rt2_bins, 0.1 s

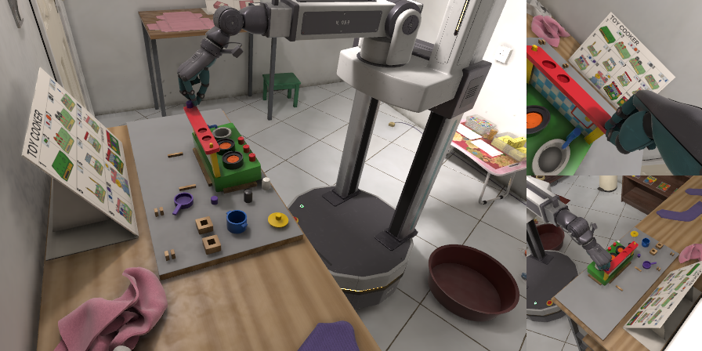R 667 -141 1012, 1 0 -100, 99 -11 1, 0, tips 15 43 121, 24 52 120, 6 50 121, -8 29 70, -17 31 61. Base. Camera 1079 712 1473, -49 -62 -61, -81 59 4

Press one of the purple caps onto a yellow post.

0 127 128 127 128 128 128 255 128 128 128 128 128 128 128 128 128 128 129 128 128 128 129 128 128 128
